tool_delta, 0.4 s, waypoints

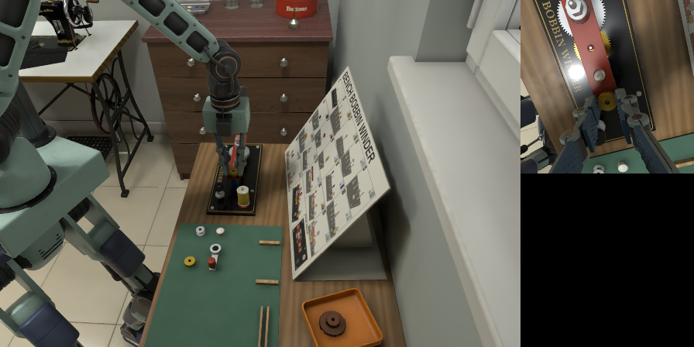R -92 634 734, 0 100 0, 100 0 -10, 23. Base. Camera 1512, -3 67 74, 100 4 0

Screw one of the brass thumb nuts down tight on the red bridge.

R500500500500500502515 B500500500
